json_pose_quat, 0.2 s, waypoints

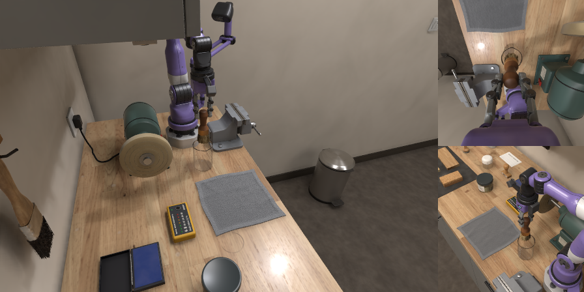R 162 -116 221, 1 0 -100, -68 -73 0, 29. Camera 518 -733 618, -35 72 -59, 89 45 2
{"arm": {"position": [0.162, -0.116, 0.221], "rotation": [0.001, 0.930, -0.368, 0.003], "gripper": 0.029}}

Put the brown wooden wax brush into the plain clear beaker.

{"arm": {"position": [0.156, -0.113, 0.221], "rotation": [-0.001, 0.928, -0.373, -0.001], "gripper": 0.019}}
